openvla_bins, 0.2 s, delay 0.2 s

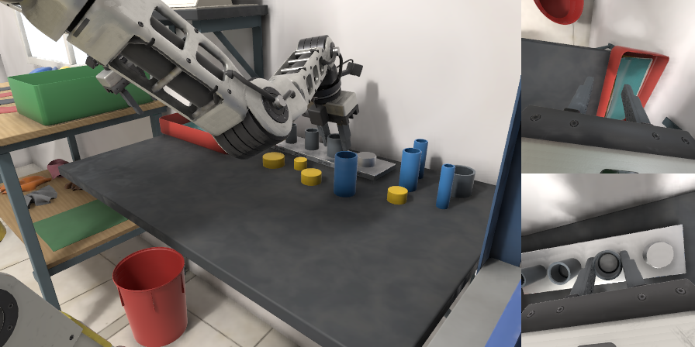R 164 -68 849, 30 73 62, 71 26 -65, 38. L -292 -181 997, 37 65 66, 60 -71 37, 45. Base. Camera 335, -4 -91 -41

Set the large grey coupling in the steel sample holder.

128 127 128 128 128 128 124 128 128 128 128 128 128 104 128 128 128
